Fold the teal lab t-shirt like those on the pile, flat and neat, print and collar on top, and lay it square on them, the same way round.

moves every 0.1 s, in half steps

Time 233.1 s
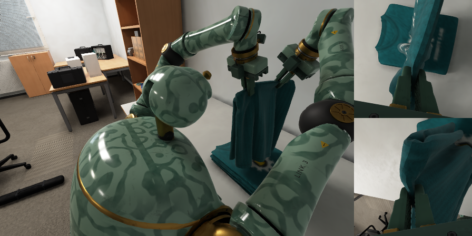C528 R589559406474585546541553426007e574551326 L559559389526594524548509413007e498529427

hold
hold
hold
hold
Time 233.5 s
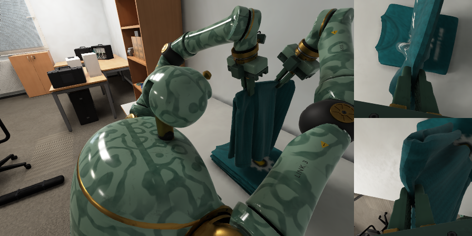C528 R589559406474585546541553426007e574551326 L559559389526594524548509413007e498529427

hold
hold
hold
hold
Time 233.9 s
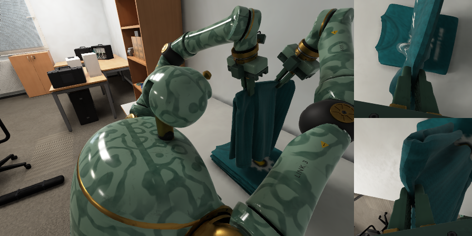C528 R589559406474585546541553426007e574551326 L559559389526594524548509413007e498529427

hold
hold
hold
hold
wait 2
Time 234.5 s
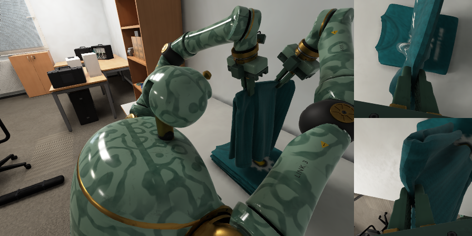C528 R589559406474585546541553426007e574551326 L559559389526594524548509413007e498529427

hold
hold
hold
B500504500
B500513500
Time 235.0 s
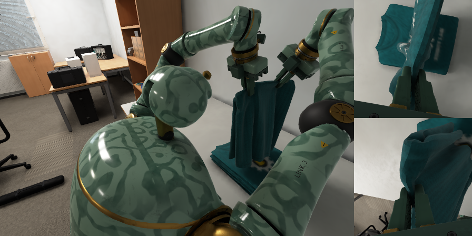C528 R589559406474585547541553426007e574551326 L559559390526593524548509413007e498529427

B500525500
L495498504498500499500 B500537500
B500546500
B500553500
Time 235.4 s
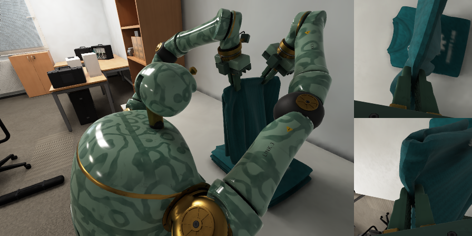C528 R581559421474585546541553426007e567551339 L551559404526594524548509413007e491529440

B500557500
B500559500
B500558500
B500554500
